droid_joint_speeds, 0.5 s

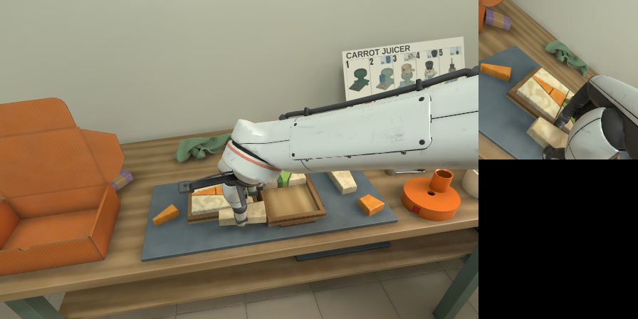R joints -54 -8 124 -49 45 52, 404 367 78, 1 1 -100, 96 27 1, 16, tips 21 39 177, 22 92 178, 9 61 93, -14 58 83, -30 58 75. Torso joints 340. Base. Camera -57 293 571, 80 10 -59, 6 -99 -8

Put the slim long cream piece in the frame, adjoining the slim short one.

[-0.01, 0.23, -0.31, -0.37, 0.87, 0.68, 0.99, 0.000, 0.000, 0.000, 0.000, 0.000, 0.000, 0.000, 0.003, -0.004, 0.001, 0.004, -0.004, -0.001, 0.002, -0.004, 0.000, 0.000, 0.000, 0.000]
